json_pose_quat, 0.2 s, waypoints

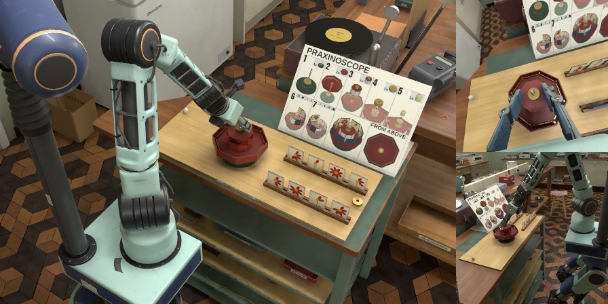R 530 51 948, 59 -2 -81, -3 -100 1, 48. Base. Camera -506 -549 1996, 61 38 -70, 53 -85 0
{"arm": {"position": [0.530, 0.051, 0.948], "rotation": [0.008, 0.951, -0.011, 0.310], "gripper": 0.048}, "base": [0.000, 0.000, 0.000]}

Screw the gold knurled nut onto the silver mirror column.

{"arm": {"position": [0.530, 0.041, 0.973], "rotation": [0.010, 0.949, -0.011, 0.314], "gripper": 0.045}}
